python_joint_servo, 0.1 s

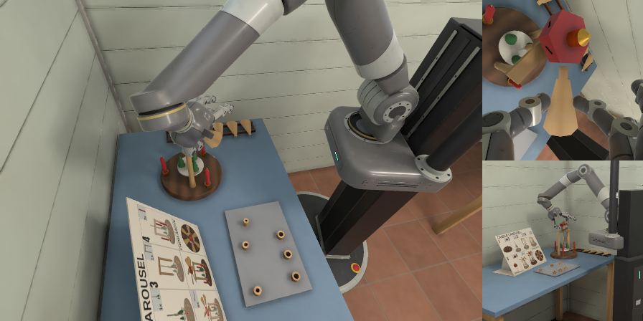R joints -5 36 22 93 -72 103 128, 556 49 275, -18 -59 -78, -42 -67 61, 30, tips 0 -29 175, 30 101 173, 0 25 178, -30 101 173. Torso joints 775. Base. Camera 473 573 774, -4 -65 -76, -100 -1 6
arm.servo_j([-0.094, 0.627, 0.379, 1.625, -1.250, 1.804, 2.235])
arm.gripper.move(0.030)
arm.move_thumb(0.000, -0.029, 0.175)
arm.move_index(0.030, 0.101, 0.173)
arm.move_middle(0.000, 0.025, 0.178)
arm.move_ring(-0.030, 0.101, 0.173)
torso.move(0.775)
base.move(0.000, 0.000, 0.000)

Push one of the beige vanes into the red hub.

arm.servo_j([-0.092, 0.631, 0.375, 1.616, -1.253, 1.804, 2.227])
arm.gripper.move(0.016)
arm.move_thumb(0.000, -0.025, 0.174)
arm.move_middle(0.000, 0.017, 0.176)
arm.move_ring(-0.030, 0.100, 0.174)
